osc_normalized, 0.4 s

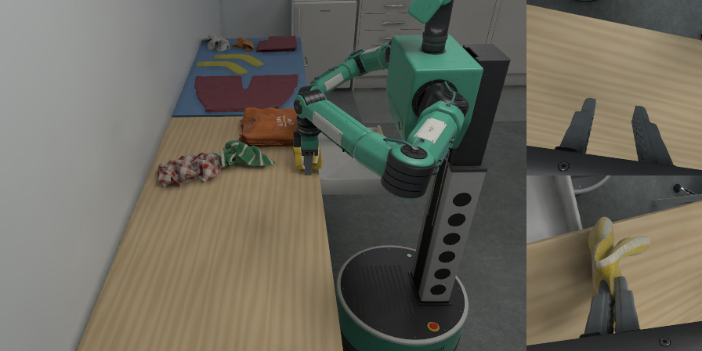R 419 -224 901, 1 51 -86, -2 86 51, 4. L 461 283 1124, 1 -1 -100, -1 100 -1, 38. Base. Camera 548 1454 1896, 3 -82 -57, -100 -2 -3

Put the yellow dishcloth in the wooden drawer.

[-0.262, -0.248, -0.016, 0.011, -0.002, 0.000, 0.96, 0.000, 0.000, 0.000, 0.000, 0.000, 0.000, 0.30, 0.000, 0.000, 0.000]
